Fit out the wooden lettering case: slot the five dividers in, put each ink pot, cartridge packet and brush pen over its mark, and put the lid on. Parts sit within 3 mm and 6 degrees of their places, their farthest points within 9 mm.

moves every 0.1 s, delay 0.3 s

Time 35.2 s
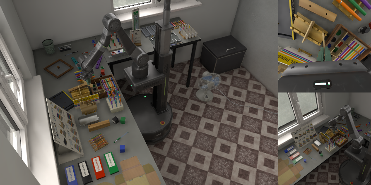C547 R391854608500600500546500589003e449724623

R512499506500481500500
R513499506500482500500
R513500506501482500500
R513500506501481500500
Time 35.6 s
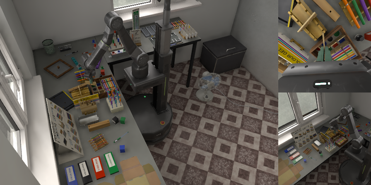C547 R397854611500600500518500598003e452723625

R512501506500481500500
R513502507500482500500
R512503506500482500500
R512505505500483500500
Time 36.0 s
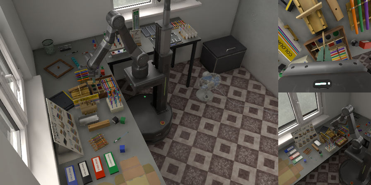C547 R402854613500600500490500600003e455721626

R509509504500487500500
R506512503500492500500
R503510502500496500500
R501507501
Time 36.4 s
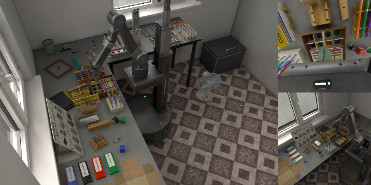C547 R407857616500600500467500594003e456721626

hold
hold
hold
R501506501
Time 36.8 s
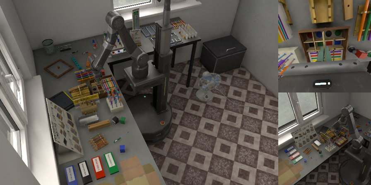C547 R407860616500600500464500593003e454722625

R501512501
R500515500
R500514500
R501513500
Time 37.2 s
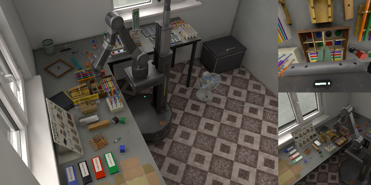C547 R407863616500600500464500593003e451723623

R501513500
R501515501
R500517501
R501516501
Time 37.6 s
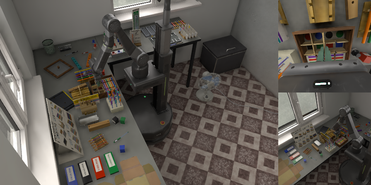C547 R407869616500600500464500593003e447726620

R501513500
R500510500
R500508501
R500508501
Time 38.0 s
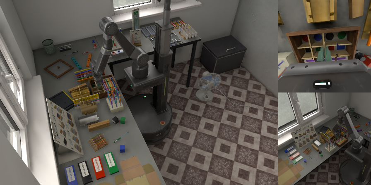C547 R407875616500600500464500593003e442730617

hold
hold
R500504501
R501500501500500500511
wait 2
